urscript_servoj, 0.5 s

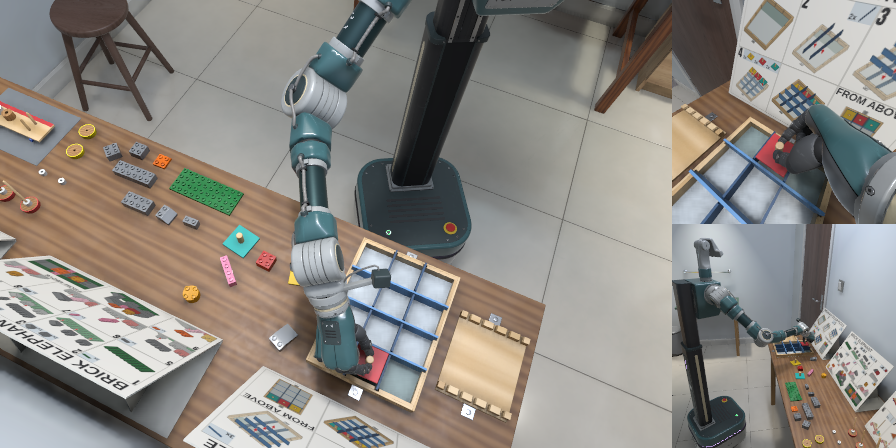R joints 31 38 -20 66 61 -47 18, 663 -311 70, 12 48 -87, 97 -26 -1, 3, tips 15 33 124, 16 58 126, 7 45 63, -10 43 56, -22 42 51. Torso joints 740. Base. Camera 816 -410 901, -46 7 -89, 9 100 3
servoj([0.5331, 0.6711, -0.3484, 1.1572, 1.0577, -0.8284, 0.3144])
rq_move(247)
set_thumb([0.015, 0.033, 0.124])
set_index([0.016, 0.058, 0.126])
set_middle([0.007, 0.045, 0.063])
set_ring([-0.010, 0.043, 0.056])
set_little([-0.022, 0.042, 0.051])
set_torso([0.740])
set_base([0.000, 0.000, 0.0000])

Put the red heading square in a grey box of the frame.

servoj([0.4959, 0.6546, -0.3340, 1.1388, 1.0711, -0.7538, 0.2712])
rq_move(255)
set_thumb([0.016, 0.041, 0.122])
set_index([0.017, 0.049, 0.123])
set_ring([-0.011, 0.042, 0.056])
set_little([-0.021, 0.041, 0.051])
set_base([0.000, 0.000, 0.0001])
